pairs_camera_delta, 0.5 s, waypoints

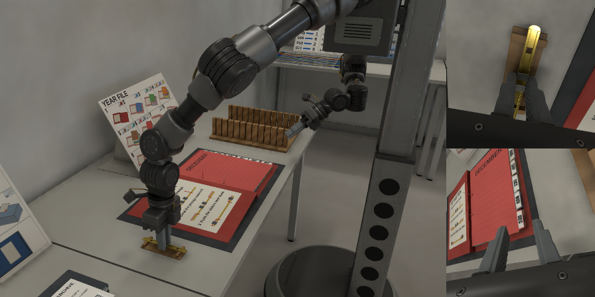R 247 -53 1457, -78 60 18, 32 14 94, 32. L -155 248 1031, -1 90 43, 40 -39 83, 13. Base. Camera 690, 1 -90 -43

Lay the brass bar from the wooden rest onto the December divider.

R: position x=+0 y=+0 z=+0 rotation rx=+0.0 ry=+0.2 rz=-0.3 | L: position x=+16 y=-66 z=+13 rotation rx=-0.3 ry=-0.5 rz=+0.0 grip=-13 | base forward=+0 left=+0 turn_left=+0.0
